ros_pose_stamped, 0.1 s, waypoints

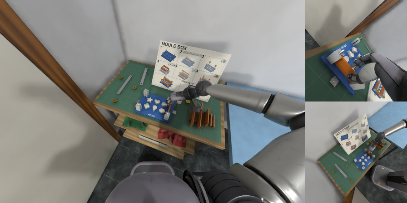R 454 -117 852, 5 6 -100, 29 95 8, 18, tips 13 24 105, 20 54 105, 5 55 106, -8 34 55. Base. Head 0 54. Camera 124 -1 1350, 58 0 -81, 0 -100 0
pose: {position: {x: 0.4545, y: -0.1170, z: 0.8524}, orientation: {x: 0.147, y: 0.988, z: 0.035, w: 0.018}}
gripper: {position: 0.0182}
thumb: {thumb_x: 0.0128, thumb_y: 0.0237, thumb_z: 0.1050}
index: {index_x: 0.0199, index_y: 0.0541, index_z: 0.1050}
middle: {middle_x: 0.0051, middle_y: 0.0549, middle_z: 0.1058}
ring: {ring_x: -0.0083, ring_y: 0.0336, ring_z: 0.0550}
base: {forward: 0.0000, left: 0.0000, turn_left: 0.000}
head: {pan: -0.001, tilt: 0.949}

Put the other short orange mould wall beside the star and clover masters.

pose: {position: {x: 0.4293, y: -0.2007, z: 0.8604}, orientation: {x: 0.149, y: 0.988, z: 0.038, w: 0.020}}
gripper: {position: 0.0186}
thumb: {thumb_x: 0.0129, thumb_y: 0.0235, thumb_z: 0.1050}
index: {index_x: 0.0199, index_y: 0.0543, index_z: 0.1051}
middle: {middle_x: 0.0051, middle_y: 0.0553, middle_z: 0.1058}
ring: {ring_x: -0.0083, ring_y: 0.0335, ring_z: 0.0550}
base: {forward: -0.0001, left: 0.0003, turn_left: -0.001}
head: {pan: 0.003, tilt: 0.948}
